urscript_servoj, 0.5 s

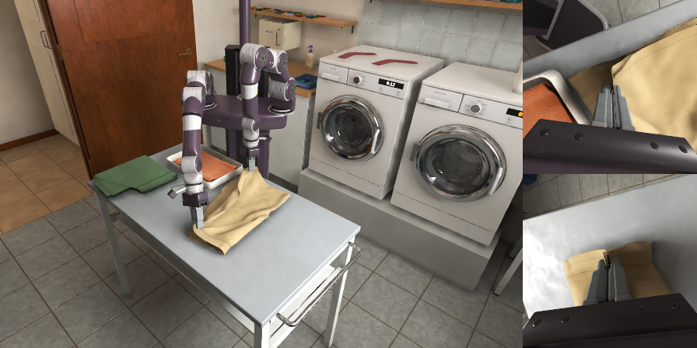R joints -9 70 13 53 16 19 -151, 671 -72 864, 41 15 -90, -48 -80 -36, 6. L joints -28 30 30 124 2 -3 -39, 282 74 887, -1 1 -100, 91 42 -1, 3. Torso joints 774. Base. Camera 1646 251 1727, -84 -8 -54, -11 99 2
servoj([-0.1587, 1.2182, 0.2279, 0.9306, 0.2707, 0.3260, -2.6296]) # right
rq_move(238) # right
servoj([-0.4822, 0.5240, 0.5258, 2.1586, 0.0316, -0.0532, -0.6880]) # left
rq_move(246) # left
set_torso([0.774])
set_base([0.000, 0.000, 0.0000])

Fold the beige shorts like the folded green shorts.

servoj([-0.1344, 1.2293, 0.2792, 0.8994, 0.4122, 0.2950, -2.8079]) # right
rq_move(244) # right
servoj([-0.5817, 0.6222, 0.5710, 2.0918, -0.0176, -0.1398, -0.6239]) # left
rq_move(254) # left
